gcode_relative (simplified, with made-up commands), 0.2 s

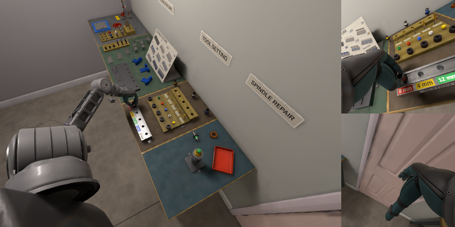R 344 -400 484, 0 0 -100, 100 0 0, 96, tips 15 -12 123, 21 106 124, 4 106 125, -13 107 122. L 247 670 53, 4 -7 -100, -98 -19 -3, 9, tips 15 -32 124, 24 -59 126, 6 -52 124, -10 -43 56. Base. Head 63 56. Camera 192 64 784, 25 50 -83, 89 -45 0

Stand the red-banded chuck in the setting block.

T2 G91 G1 X-0.1 Y0.1 Z-0.9 A0.0 B0.0 C0.5 S0.4
T2 M100 (thumb) 0.1 1.3 1.0
